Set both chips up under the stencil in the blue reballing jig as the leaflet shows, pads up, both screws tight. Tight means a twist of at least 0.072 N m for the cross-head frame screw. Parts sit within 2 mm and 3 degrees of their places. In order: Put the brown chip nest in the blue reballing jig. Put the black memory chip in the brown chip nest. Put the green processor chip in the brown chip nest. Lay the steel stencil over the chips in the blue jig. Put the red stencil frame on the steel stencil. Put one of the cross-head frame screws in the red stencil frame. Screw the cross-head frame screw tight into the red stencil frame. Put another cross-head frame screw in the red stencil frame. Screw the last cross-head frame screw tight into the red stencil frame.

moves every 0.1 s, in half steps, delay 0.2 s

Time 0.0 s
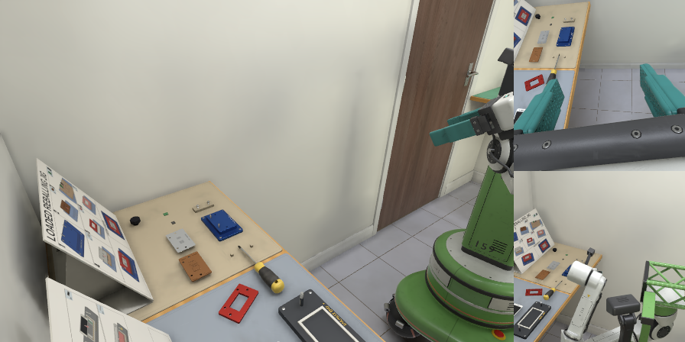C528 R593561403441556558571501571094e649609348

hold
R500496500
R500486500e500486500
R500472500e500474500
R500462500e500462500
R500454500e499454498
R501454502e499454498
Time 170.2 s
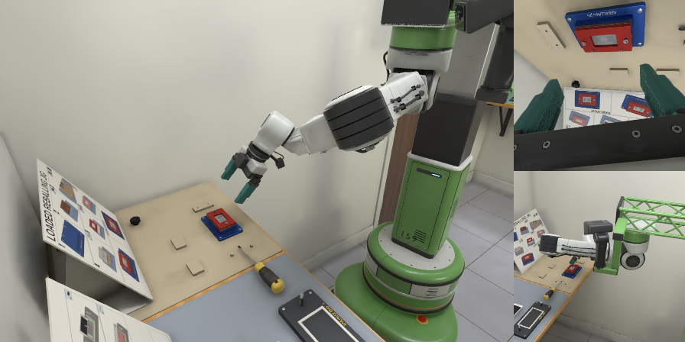C528 R478624455443582499543529414094e543546383

done
